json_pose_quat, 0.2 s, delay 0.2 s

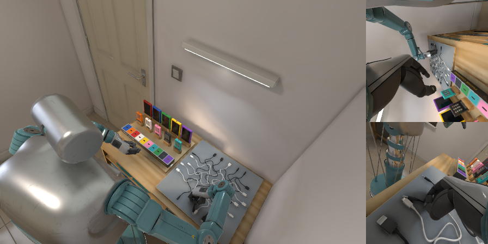R 331 -396 812, -26 3 -97, 11 99 0, 0, tips 19 52 96, 20 50 109, 7 44 68. L 359 -19 1024, 73 -30 -62, 38 92 0, 16, tips 15 -25 124, 15 -69 125, 6 -44 74. Base. Camera -102 -440 1843, 65 26 -71, 45 -89 9
{"right": {"position": [0.331, -0.396, 0.812], "rotation": [0.130, -0.056, -0.990, -0.009], "gripper": 0.000, "thumb": [0.019, 0.052, 0.096], "index": [0.020, 0.050, 0.109], "middle": [0.007, 0.044, 0.068]}, "left": {"position": [0.359, -0.019, 1.024], "rotation": [0.429, 0.175, 0.882, -0.086], "gripper": 0.016, "thumb": [0.015, -0.025, 0.124], "index": [0.015, -0.069, 0.125], "middle": [0.006, -0.044, 0.074]}, "base": [0.000, 0.000, 0.000]}

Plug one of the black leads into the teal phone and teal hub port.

{"right": {"position": [0.330, -0.396, 0.809], "rotation": [0.129, -0.056, -0.990, -0.009], "thumb": [0.020, 0.057, 0.097], "index": [0.024, 0.031, 0.091], "middle": [0.007, 0.044, 0.067]}, "left": {"thumb": [0.015, -0.025, 0.125], "index": [0.015, -0.068, 0.125]}}
